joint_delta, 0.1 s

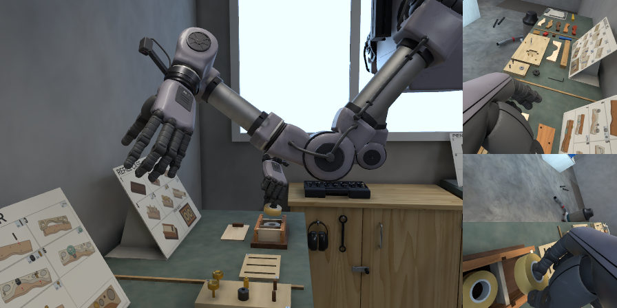R joints -1 13 110 54 -102 -114, 392 -220 115, 37 15 -92, -52 85 -7, 1, tips 14 35 124, 21 58 125, 5 44 63, -12 42 56, -28 40 51. L joints 33 5 94 -35 -108 118, 572 421 367, 63 13 -77, 49 -84 25, 96, tips 15 12 123, 26 -105 124, 5 -106 125, -16 -106 122, -40 -102 103. Torso joints 668. Base. Camera 315 1000 439, 16 -98 -13, -99 -16 -2

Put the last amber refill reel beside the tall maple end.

R510432480425484458499t503513496i499486495m500500500r500500500l500500500 L500500500501500500500 B500500500
